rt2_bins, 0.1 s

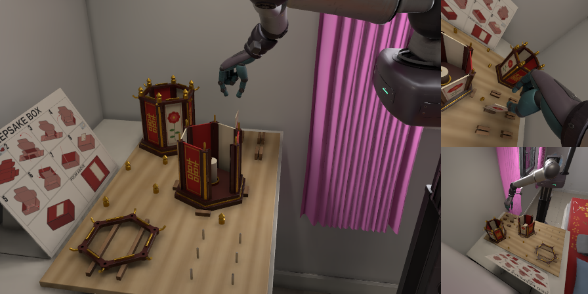R 505 -264 241, 0 -1 -100, 98 -17 0, 13, tips 15 27 124, 15 67 125, 6 43 74, -10 40 66, -22 39 60. Base. Camera 382 906 696, 12 -87 -48, -99 -13 0

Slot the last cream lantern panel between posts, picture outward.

0 127 126 119 128 128 130 221 128 128 128 128 128 128 128 128 128 128 128 128 128 128 128 128 128 128
